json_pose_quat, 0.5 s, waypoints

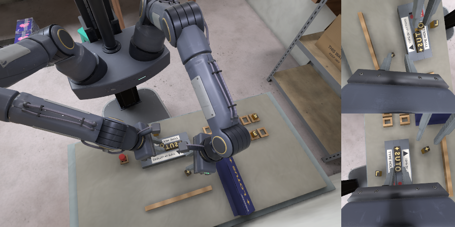R 513 -20 87, 11 51 -85, 98 -21 0, 20. L 614 45 99, -18 -30 -94, -86 51 0, 36. Base. Camera 726 -86 723, -43 23 -88, 47 88 0
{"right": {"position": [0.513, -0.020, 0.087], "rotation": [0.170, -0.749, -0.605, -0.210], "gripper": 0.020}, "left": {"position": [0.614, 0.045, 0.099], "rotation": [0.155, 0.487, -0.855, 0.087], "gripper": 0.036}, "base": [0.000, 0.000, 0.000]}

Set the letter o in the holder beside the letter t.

{"right": {"position": [0.513, -0.019, 0.088], "gripper": 0.000}, "left": {"position": [0.631, 0.055, 0.091], "rotation": [0.187, 0.698, -0.662, 0.200]}}
